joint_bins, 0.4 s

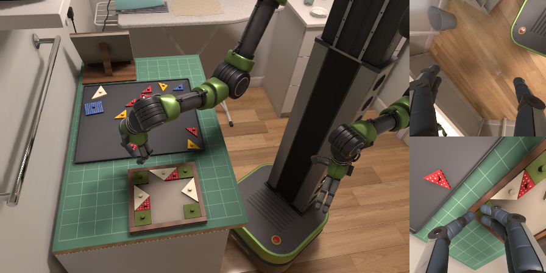R joints -5 23 84 -38 -92 -112, 625 -238 83, 1 0 -100, -36 93 0, 10, tips 0 -14 145, 12 13 146, -12 12 147. L joints -10 -43 135 0 -109 28, 213 240 21, 36 24 -90, -89 -20 -41, 126, tips 0 75 145, 12 -74 147, -12 -74 147. Torso joints 658. Base. Camera 895 369 870, -47 -50 -73, -76 64 5

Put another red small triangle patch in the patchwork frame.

170 115 148 123 114 135 20 128 128 128 128 128 128 128 128 128 128 128 128 128 128 128 255 128 128 128 128 128 128 128 128 128 128 128 128 128
